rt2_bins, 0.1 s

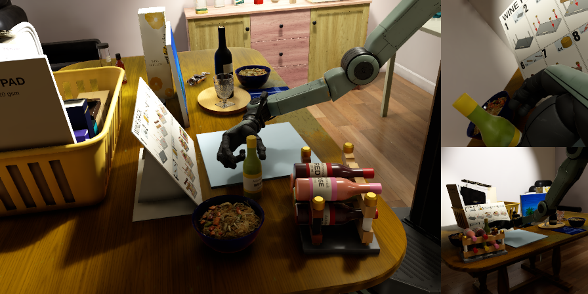R 741 -94 104, 20 95 -23, 98 -21 1, 66, tips 20 14 149, 31 98 150, 8 99 150, -13 48 79. Base. Camera 1233 747 666, -39 -79 -47, -88 47 -6

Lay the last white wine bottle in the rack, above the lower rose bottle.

0 129 135 127 128 128 128 109 128 128 128 128 128 128 128 128 128 128 128 128 128 128 128
